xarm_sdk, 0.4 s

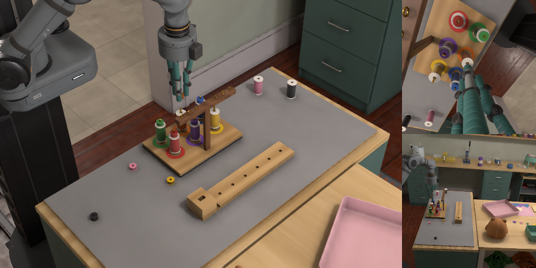R 395 283 165, -1 0 -100, -34 -94 0, 19. Camera 1376 -485 1136, -56 48 -67, 66 75 -2
arm.set_servo_cartesian([395.4, 283.1, 165.2, 179.7, 0.2, -19.8])
arm.set_gripper_position(127)

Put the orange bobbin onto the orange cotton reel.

arm.set_servo_cartesian([394.9, 281.0, 133.7, 180.1, -0.2, -19.8])
arm.set_gripper_position(103)
